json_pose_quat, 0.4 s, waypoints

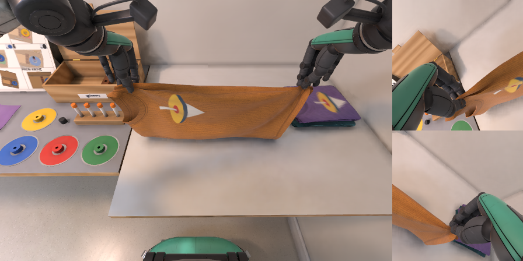R 463 -253 237, 1 0 -100, 100 0 1, 0, tips 15 44 124, 22 51 126, 4 50 126, -12 47 122, -28 49 110. L 462 148 235, 1 0 -100, -100 -1 -1, 2, tips 13 -36 125, 22 -53 126, 3 -52 126, -13 -48 122, -27 -49 109. Base. Head 0 45. Camera 139 0 477, 61 0 -79, 0 -100 0
{"right": {"position": [0.463, -0.253, 0.237], "rotation": [0.003, 0.707, 0.707, 0.002], "gripper": 0.000, "thumb": [0.015, 0.044, 0.124], "index": [0.022, 0.051, 0.126], "middle": [0.004, 0.050, 0.126], "ring": [-0.012, 0.047, 0.122], "little": [-0.028, 0.049, 0.110]}, "left": {"position": [0.462, 0.148, 0.235], "rotation": [0.002, -0.709, 0.705, -0.002], "gripper": 0.002, "thumb": [0.013, -0.036, 0.125], "index": [0.022, -0.053, 0.126], "middle": [0.003, -0.052, 0.126], "ring": [-0.013, -0.048, 0.122], "little": [-0.027, -0.049, 0.109]}, "base": [0.000, 0.000, 0.000], "head": [-0.001, 0.780]}

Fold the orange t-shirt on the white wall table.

{"right": {"position": [0.436, -0.253, 0.209], "rotation": [0.001, 0.708, 0.707, -0.001], "thumb": [0.020, 0.078, 0.103], "index": [0.019, 0.030, 0.115], "middle": [0.005, 0.038, 0.119], "little": [-0.028, 0.050, 0.109]}, "left": {"position": [0.435, 0.148, 0.208], "rotation": [0.001, -0.709, 0.705, -0.001], "gripper": 0.000, "thumb": [0.016, -0.056, 0.117], "index": [0.021, -0.043, 0.122], "middle": [0.005, -0.045, 0.123], "ring": [-0.013, -0.047, 0.122], "little": [-0.027, -0.050, 0.109]}, "head": [-0.003, 0.779]}
